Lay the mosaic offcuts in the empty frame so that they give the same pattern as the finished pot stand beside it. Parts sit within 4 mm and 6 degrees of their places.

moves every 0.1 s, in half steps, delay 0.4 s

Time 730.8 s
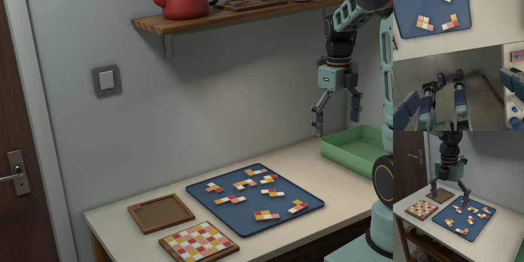C522 R587634575500600500582500557138e591533493

hold
B504500498
B516502494
B531503489
B545504484
B554505480
B559505478
B557505479
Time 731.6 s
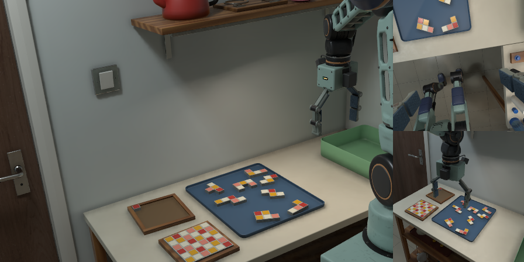C522 R585634579500600500583500555138e588533498

B550505482
B540504485
B525502490
B510501496
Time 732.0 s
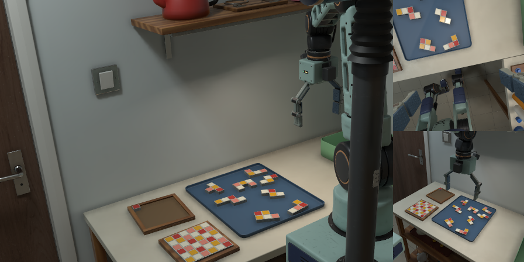C522 R577634597500600500586500551138e578533512

hold
hold
hold
hold
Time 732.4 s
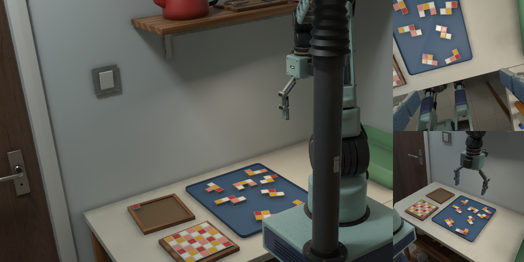C522 R573635610501600499588500547138e568533527

hold
hold
R487512506500500500460
R474524515500500500460
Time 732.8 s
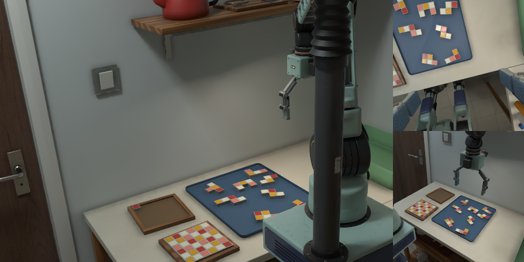C522 R573634609500600500588500547138e568533527

R457540523500498500460
R444552529500498500460
R433562534500498500460
R429564537500498500460
R426566539502496500467
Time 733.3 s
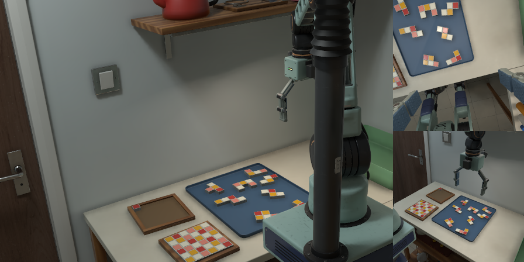C522 R569638611500600500588500547128e567534531

R428566539
R429566537502498502500
R429566537
R428566539502498502500
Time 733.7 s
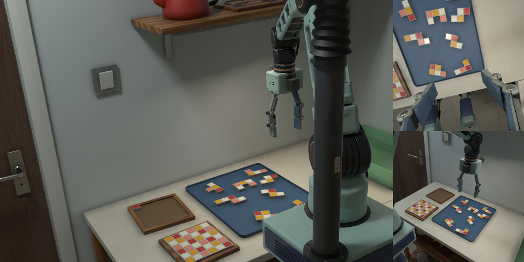C522 R555651619501600499587500549071e561539545

R428566539502498500500
R429568537500496500500
R429566537
R428566539502498502500
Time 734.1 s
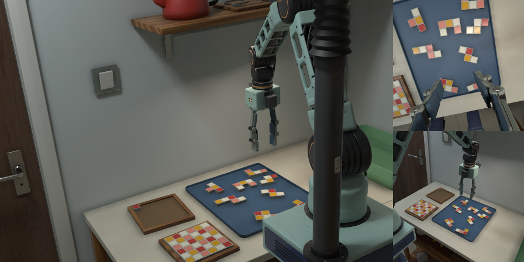C522 R541664626501600499586500550060e556545555

R428566539
R428568539502498500500
R431564537502496500500
R437558534
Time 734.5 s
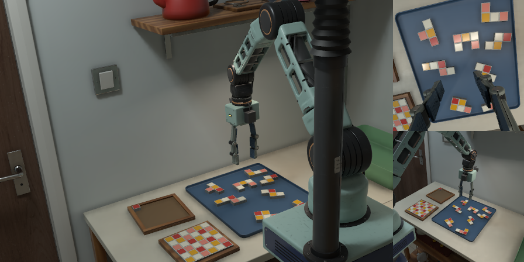C522 R526678634501600499585500552060e546557567

R446550529
R459538523
R470528516502498502500
R487516508
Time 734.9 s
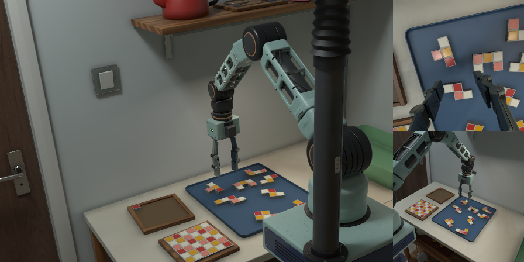C522 R508694643501600499584500554060e535577578

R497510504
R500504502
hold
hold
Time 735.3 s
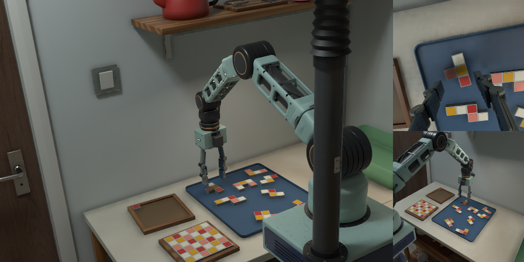C522 R500702648501600499584500555060e531585581

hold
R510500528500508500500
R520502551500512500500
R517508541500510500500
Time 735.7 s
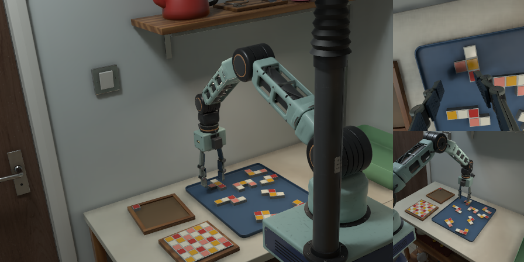C522 R500703648500600500584500555060e531585581

R506508515
R500504502
hold
hold
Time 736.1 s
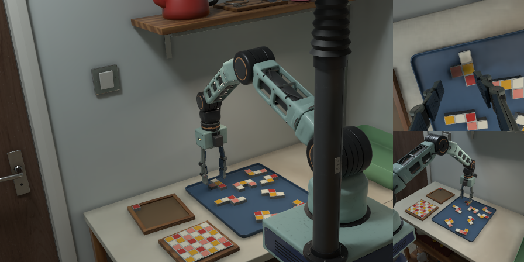C522 R503703655500600500587500550060e533591585

hold
R500512498500498500500
R500524498
R500528500
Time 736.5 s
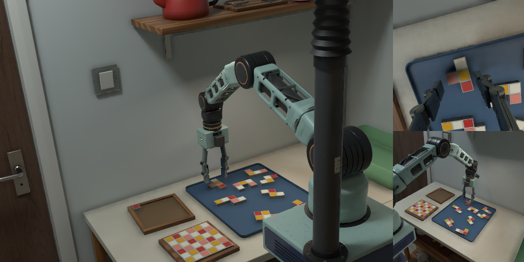C522 R503704655500600500587500549060e532592585

R498518500
R500510500
R500504500
R500502500
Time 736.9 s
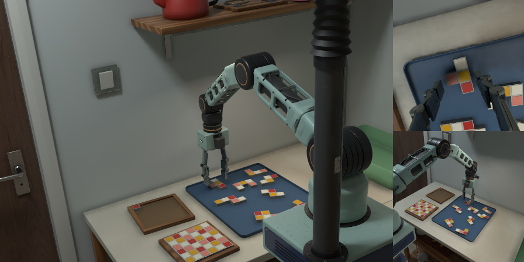C522 R503708655500600500587500550060e532594585

R500500500500500500477
hold
hold
hold
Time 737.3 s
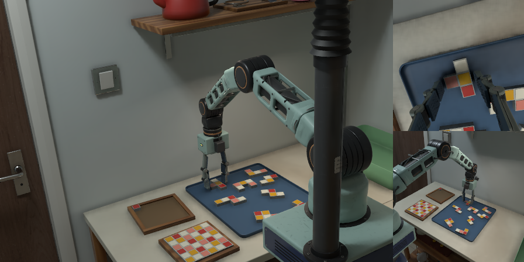C522 R503710655500600500587500550060e532595586

hold
hold
R500498500
R500484500
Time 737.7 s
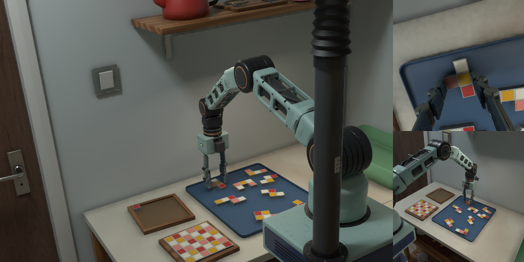C522 R503710655500600500587500550048e532595586

R496468497
R485464490
R468468482500502500500
R446474469
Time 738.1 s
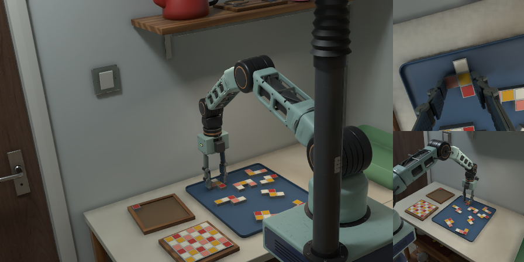C522 R503710655500600500587500550048e532595586

R429476458500504500500
R418486451
R412490450500504500500
R408496448498504500500
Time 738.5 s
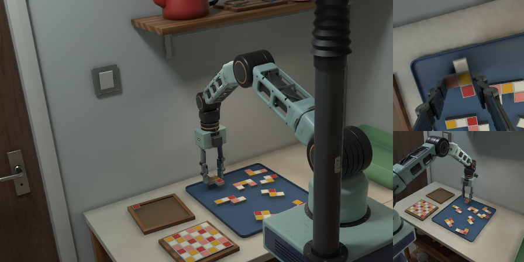C522 R498702652500600500587500549048e529589582

R406498445498504500500
R408502448500504500500
R408500448500504502500
R410502446500504502500
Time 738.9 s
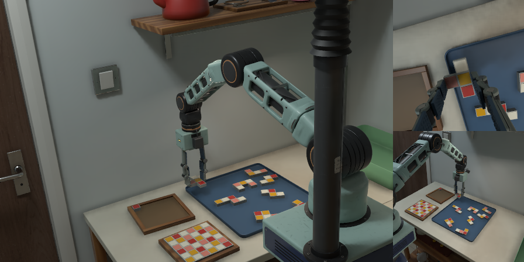C522 R480699642500600500588500547048e520588576

R412504448500504502500
R419510453500504500500
R431514461500504500500
R447516471
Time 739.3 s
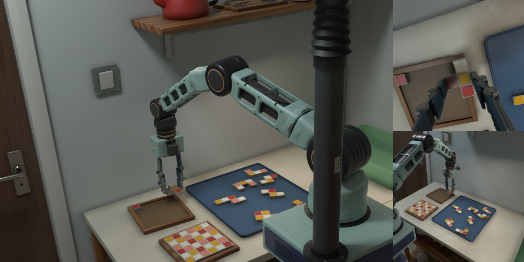C522 R460699631500600500590500544048e510592569

R462516479500502502500
R483514490
R494510497
hold
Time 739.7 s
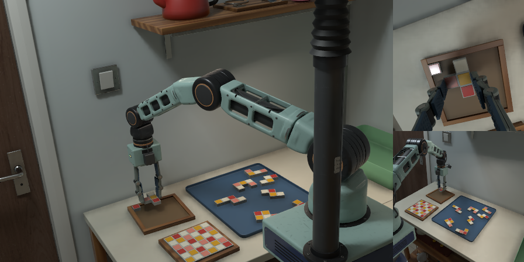C522 R445701622501600500591499542048e503598565

hold
hold
hold
hold
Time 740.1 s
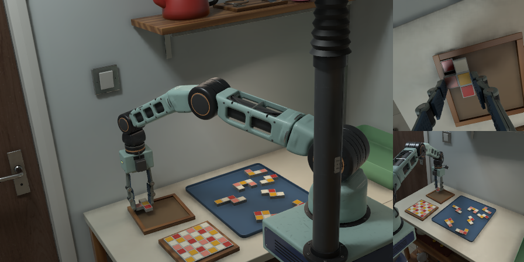C522 R440704619500600500591500541048e501603564

R502504502
R501508504
R499510504
R500510502
R500512500
R500514500
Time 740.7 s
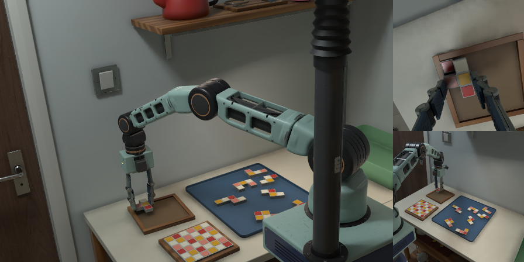C522 R440705619500600500591500541048e501603564

R500512502
R498506502
R500502502
R500502500
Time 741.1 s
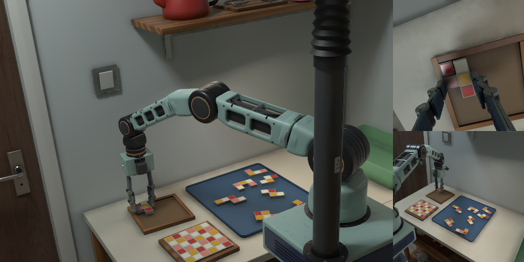C522 R440708620500600500591500541048e501606565

hold
hold
hold
hold
hold
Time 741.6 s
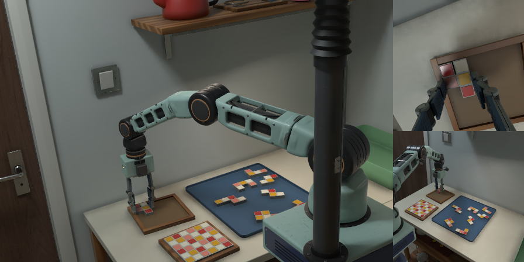C522 R440708620500600500591500541048e501607565

R500504500
hold
hold
R500504500500500500510
R500504500500500500506
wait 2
R500492500
R500476500
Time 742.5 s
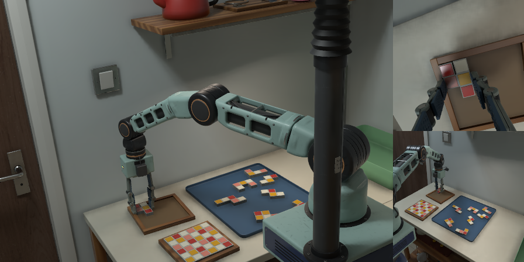C522 R440709620500600500591500541050e500607565

R507468505
R522472513
R545480528500502500482
R563482541
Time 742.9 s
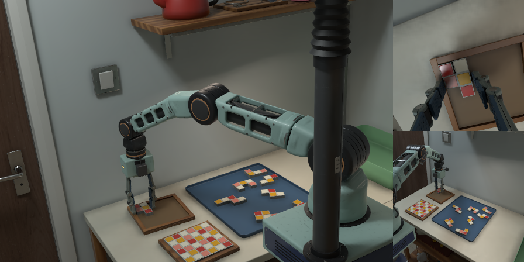C522 R440707620500600500591500541054e501605564

R578486549
R588492554500502500500
R591496556
R593498557500502498500
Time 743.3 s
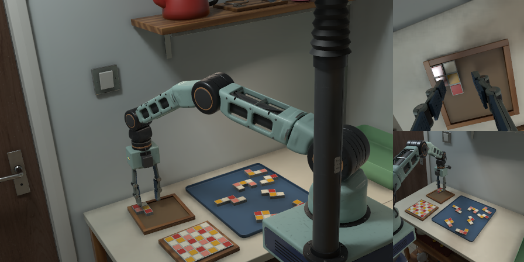C522 R447702624500600500592500540049e503600566

R591498556500502498500
R593500559
R593500559500502500500
R593500559500504500500
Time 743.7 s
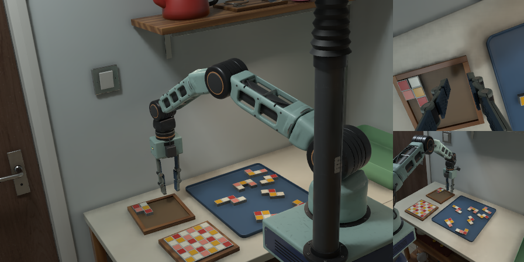C522 R466700636499600500592500539036e512592572

R591500558
R591500556
R593500557500502500500
R593500559
